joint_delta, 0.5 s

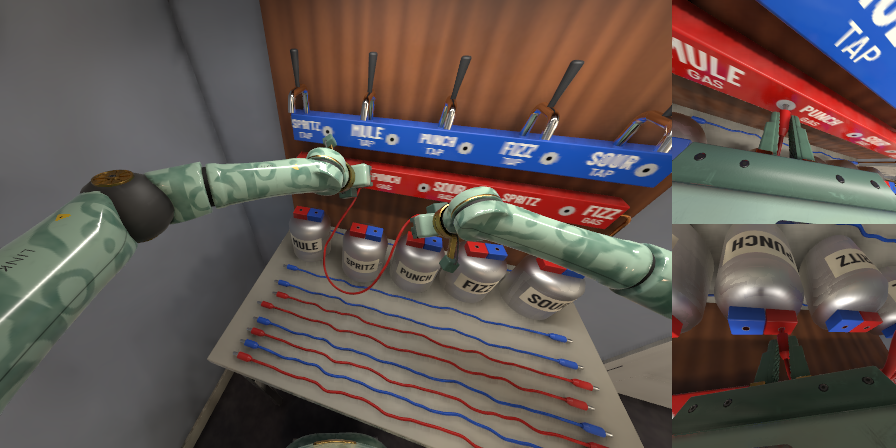R joints 66 53 -70 116 66 -84 80, 536 -223 203, 61 8 -79, -13 99 0, 14. L joints 91 9 -96 74 57 -46 -88, 655 -77 271, 69 -45 -56, -29 -89 35, 14. Torso joints 373. Base. Camera 135 -1 614, 72 -1 -69, -2 -100 0

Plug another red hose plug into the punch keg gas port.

R488496496488487514493486 L500481498457513520471486 B500500500
